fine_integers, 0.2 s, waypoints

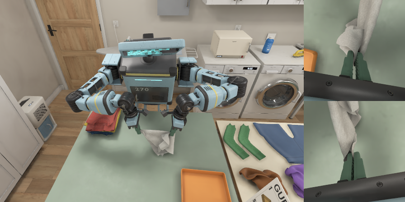R 452 -31 147, 8 25 -96, 100 0 8, 2. L 452 150 147, 8 -24 -97, -100 -1 -8, 7. Base. Camera 1083 93 869, -78 -6 -62, -7 100 -1
45238,-3140,14719,-21146,-21262,-3585,177,45243,14996,14711,21320,-21261,3443,747,0,0,0

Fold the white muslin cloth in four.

37487,-2990,6948,-20985,-20963,-3023,0,37560,15010,7047,21566,-21204,3783,450,1,36,1
